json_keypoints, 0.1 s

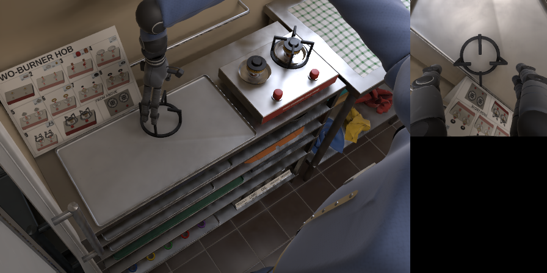R 801 -61 136, 0 0 -100, -48 88 0, 152, tips 0 -92 177, 15 91 178, -15 90 178. Base. Camera 143 457 1229, 34 -40 -85, -71 -70 4
{"arm": {"points": [801.2, -60.3, 255.7, 842.5, -136.3, 135.9, 760.2, 15.1, 135.4], "thumb": [0.0, -92.4, 176.8], "index": [15.2, 91.0, 178.0], "middle": [-15.2, 90.1, 178.4]}, "base": [0.0, 0.0, 0.000]}

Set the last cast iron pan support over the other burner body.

{"arm": {"points": [801.8, -55.8, 245.2, 843.8, -131.4, 125.4, 761.4, 19.9, 125.0], "thumb": [0.0, -92.2, 176.9], "index": [15.2, 90.9, 178.1], "middle": [-15.2, 89.7, 178.4]}}
